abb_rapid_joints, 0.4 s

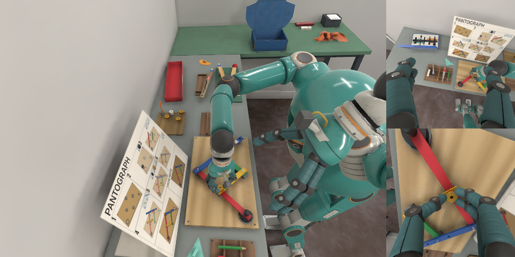R joints 114 11 -72 73 87 -92 73, 441 159 59, 0 0 -100, 98 21 0, 14, tips 0 -16 145, 12 15 147, -12 16 146. L joints 89 132 -19 116 -59 82 -55, 378 376 435, 68 -2 -73, 3 -100 6, 126, tips 0 75 145, 12 -74 147, -12 -74 147. Torso joints 408. Base. Camera 505 652 809, 3 -73 -68, -100 2 -6
T_ROB_R: MoveAbsJ [114.1,11.3,-71.8,72.7,87.4,-91.9,73.1], vmax, fine, tool0;
T_ROB_R: g_MoveTo 14.2;
T_ROB_R: Set_thumb [0.0,-15.8,145.3];
T_ROB_R: Set_index [11.5,15.4,147.0];
T_ROB_R: Set_middle [-11.5,15.6,146.5];
T_ROB_L: MoveAbsJ [89.3,132.1,-19.0,115.9,-59.4,82.2,-55.5], vmax, fine, tool0;
T_ROB_L: g_MoveTo 126.1;
T_ROB_L: Set_thumb [0.0,75.1,145.4];
T_ROB_L: Set_index [11.5,-74.1,146.5];
T_ROB_L: Set_middle [-11.5,-74.1,146.5];
Set_torso [407.7];
Set_base [0.0,0.0,0.0];

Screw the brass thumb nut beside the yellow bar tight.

T_ROB_R: MoveAbsJ [113.4,10.6,-70.9,71.9,86.4,-92.5,127.1], vmax, fine, tool0;
T_ROB_R: g_MoveTo 0.6;
T_ROB_R: Set_thumb [0.0,-7.6,142.1];
T_ROB_R: Set_index [11.5,8.1,144.7];
T_ROB_R: Set_middle [-11.5,10.0,144.0];
T_ROB_L: MoveAbsJ [89.3,132.1,-19.2,116.1,-59.5,82.0,-55.5], vmax, fine, tool0;
Set_torso [408.5];
